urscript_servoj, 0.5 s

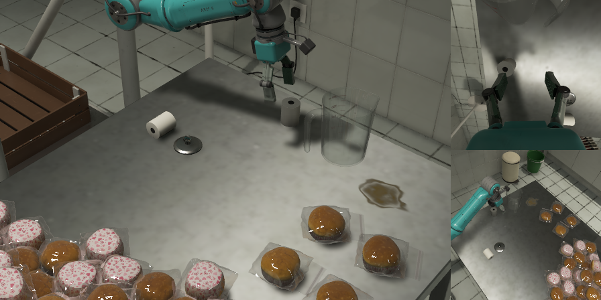R joints -8 36 80 0 -104 1, 1011 99 129, 21 3 -98, 12 -99 -1, 72. Camera 1850 -1048 1093, -51 59 -63, 75 66 0
servoj([-0.1367, 0.6271, 1.3950, 0.0044, -1.8105, 0.0153])
rq_move(64)

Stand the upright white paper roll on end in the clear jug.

servoj([-0.2161, 0.5022, 1.4925, 0.0000, -1.6051, 0.0044])
